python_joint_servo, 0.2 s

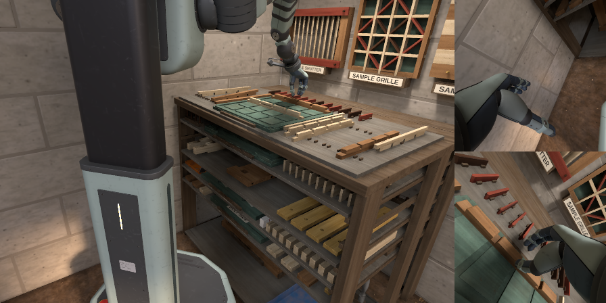R joints 119 22 11 87 34 7 11, 582 -381 903, -3 -3 -100, 77 -64 0, 28, tips 13 19 104, 20 59 105, 6 60 106, -8 34 55. L joints 25 1 9 54 35 67 43, 157 258 490, 7 3 -100, -90 -42 -7, 81, tips 13 10 103, 18 -89 104, 3 -89 105, -11 -90 102. Torso joints 767. Base. Camera -657 -379 1150, 89 21 -40, 24 -97 3
right.servo_j([2.072, 0.391, 0.201, 1.517, 0.594, 0.118, 0.185])
right.gripper.move(0.028)
right.move_thumb(0.013, 0.019, 0.104)
right.move_index(0.020, 0.059, 0.105)
right.move_middle(0.006, 0.060, 0.106)
right.move_ring(-0.008, 0.034, 0.055)
left.servo_j([0.432, 0.015, 0.159, 0.951, 0.608, 1.165, 0.749])
left.gripper.move(0.081)
left.move_thumb(0.013, 0.010, 0.103)
left.move_index(0.018, -0.089, 0.104)
left.move_middle(0.003, -0.089, 0.105)
left.move_ring(-0.011, -0.090, 0.102)
torso.move(0.767)
base.move(0.000, 0.000, 0.000)

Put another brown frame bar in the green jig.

right.servo_j([2.192, 0.490, 0.150, 1.671, 0.533, 0.195, 0.052])
right.move_thumb(0.013, 0.018, 0.104)
left.servo_j([0.429, 0.014, 0.158, 0.945, 0.606, 1.163, 0.747])
